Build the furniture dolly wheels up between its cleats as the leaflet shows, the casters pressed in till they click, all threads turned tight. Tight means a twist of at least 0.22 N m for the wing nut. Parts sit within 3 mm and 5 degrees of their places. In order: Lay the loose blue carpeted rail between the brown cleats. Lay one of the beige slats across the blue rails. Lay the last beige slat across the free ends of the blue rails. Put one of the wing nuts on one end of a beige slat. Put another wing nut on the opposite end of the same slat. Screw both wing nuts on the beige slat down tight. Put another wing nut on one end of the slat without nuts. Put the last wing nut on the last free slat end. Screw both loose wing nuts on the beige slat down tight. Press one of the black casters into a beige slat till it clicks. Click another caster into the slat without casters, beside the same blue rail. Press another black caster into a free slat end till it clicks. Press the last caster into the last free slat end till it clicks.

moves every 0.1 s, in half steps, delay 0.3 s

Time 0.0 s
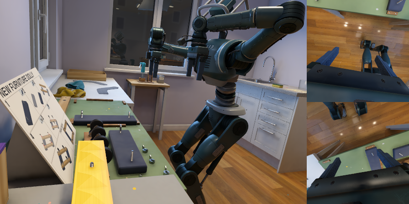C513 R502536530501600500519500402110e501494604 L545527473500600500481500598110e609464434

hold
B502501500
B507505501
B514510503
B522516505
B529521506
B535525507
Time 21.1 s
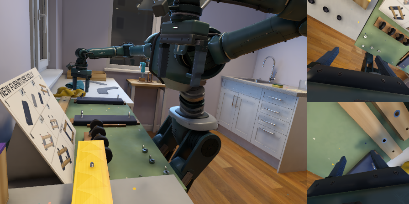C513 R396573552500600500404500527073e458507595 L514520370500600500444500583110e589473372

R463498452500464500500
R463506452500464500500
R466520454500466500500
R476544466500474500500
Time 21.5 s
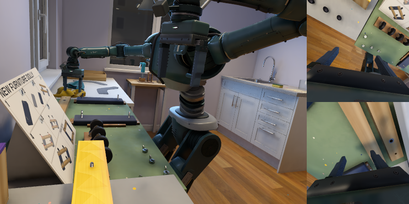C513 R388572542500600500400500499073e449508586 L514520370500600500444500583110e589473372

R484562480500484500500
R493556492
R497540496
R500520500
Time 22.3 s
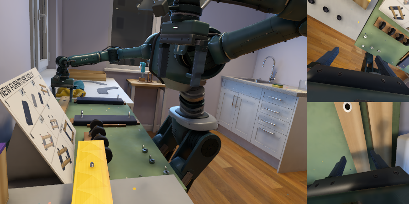C513 R381586531500600500404500472073e440515573 L514520370500600500444500583110e589473372

R499512502
R499524502500498500500
R500530500
R500528500
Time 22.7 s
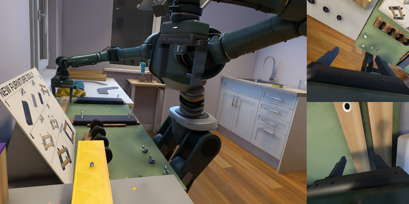C513 R380586531500600500404500472073e440515573 L514520370500600500444500583110e589473372

R500526500
R500522500
R500514500
R500504500
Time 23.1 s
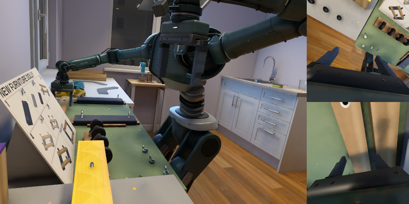C513 R380593531500600500404500472073e440517572 L514520370500600500444500583110e589473372

hold
R500500500500500500471
hold
hold
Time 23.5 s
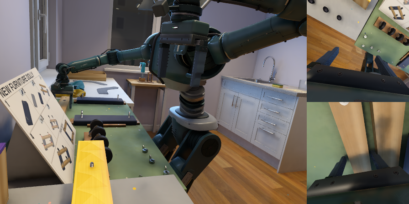C513 R380595531500600500404500471073e440519571 L514520370500600500444500583110e589473372

hold
hold
hold
hold
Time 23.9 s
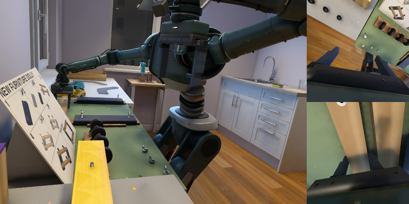C513 R380595531500600500404500471056e440519571 L514520370500600500444500583110e589473372

hold
R502478501
R504452500
R516426500e506462526
R533414502
R554418505
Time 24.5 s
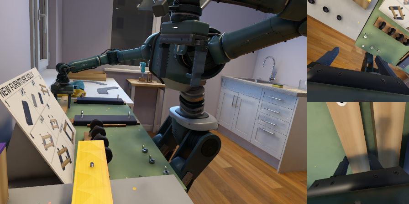C513 R381594531500600500404500471055e440518572 L514520370500600500444500583110e589473372

R574432507500498500500
R583450507
R580464508500498500500
R565492506
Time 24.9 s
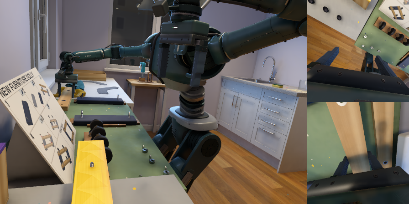C513 R387577532500600500404500471055e444510580 L514520370500600500444500583110e589473372

R548516504
R527530501501498498500
R509528500
R503518499
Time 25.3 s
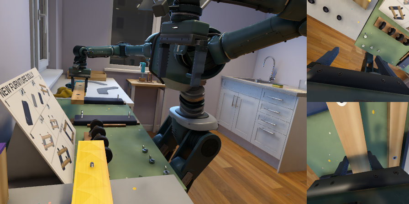C513 R404570533499600500405499470055e452507591 L514520370500600500444500583110e589473372

hold
hold
hold
hold
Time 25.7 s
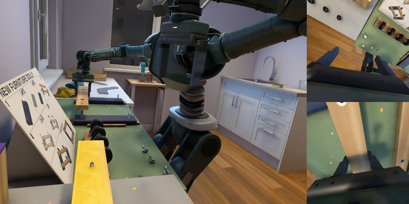C513 R407576533500600500405500469055e454509591 L514520370500600500444500583110e589473372

R498508499497500501500
R499516497
R501516498
R501512498
R500510500
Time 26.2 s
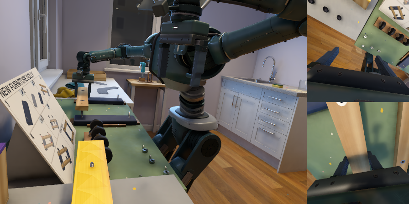C513 R407577533499600499405499469055e454509592 L514520370500600500444500583110e589473372

R500510500
hold
R500504500
hold
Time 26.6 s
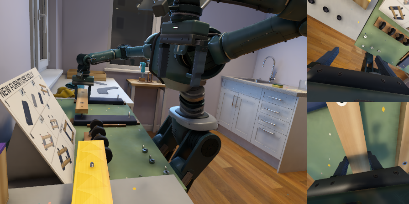C513 R407580533499600501405499469055e453510591 L514520370500600500444500583110e589473372

R500500500497500498500
hold
R500502500
R500510500
R500520500
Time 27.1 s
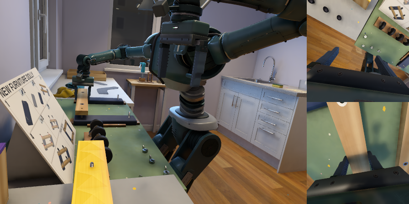C513 R407581533499600501405499469055e453510591 L514520370500600500444500583110e589473372

R500526500
R500524500
R500518500
R500516500
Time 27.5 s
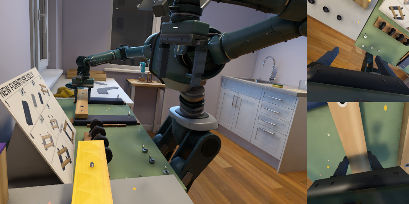C513 R407584533500600500405500469055e453511590 L514520370500600500444500583110e589473372

R501512503
hold
hold
R500504500503500502517
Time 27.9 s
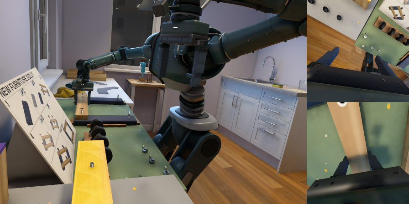C513 R407588533500600498405500470055e453512590 L514520370500600500444500583110e589473372

hold
hold
hold
R500498500
hold
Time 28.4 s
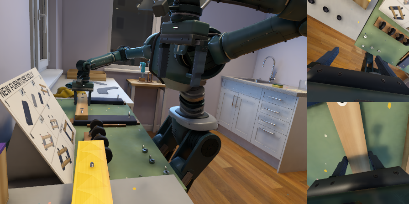C513 R407589533500600498405500470065e453513590 L514520370500600500444500583110e589473372

hold
hold
R500478500
R498452499
R489430491
